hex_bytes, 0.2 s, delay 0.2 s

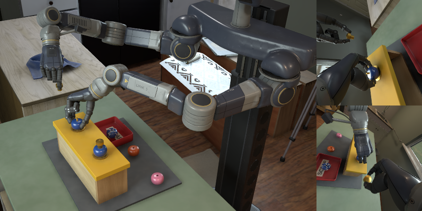R -336 709 1221, 0 100 0, 20 0 -98, 10, tips 14 30 125, 15 65 125, 7 45 63, -10 43 56, -22 42 51. L -260 792 1103, -28 88 -38, 81 0 -58, 35, tips 15 -20 124, 24 -72 125, 6 -68 125, -10 -43 56, -22 -42 51. Base. Camera 957, 2 54 84, 100 -3 0

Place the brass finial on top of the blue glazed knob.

800800800800800800FFF8008008008008008008008008008008008008008008007FB8037FA8008008009AB7FF85C80D8067B18088007BE808800800800800800800800800800
